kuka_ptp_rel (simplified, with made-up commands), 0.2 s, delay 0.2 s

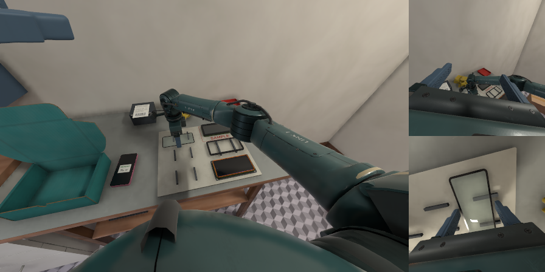R joints 77 -3 -84 40 -104 84 -46, 580 1 23, 0 0 -100, 100 0 0, 79. L joints 77 57 -17 143 -103 74 35, 354 135 482, 78 -61 -14, -63 -75 -20, 110. Torso joints 408. Base. Head -13 45. Camera 109 -18 489, 69 -16 -70, -23 -97 0

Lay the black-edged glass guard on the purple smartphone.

R: PTP_REL {A1 0.10, A2 -0.29, A3 -0.09, A4 -0.43, A5 -0.04, A6 0.12, A7 -0.15}
R: GRIP(74.6)
L: PTP_REL {A1 0.06, A2 -0.04, A3 -0.04, A4 0.00, A5 -0.02, A6 0.04, A7 0.03}
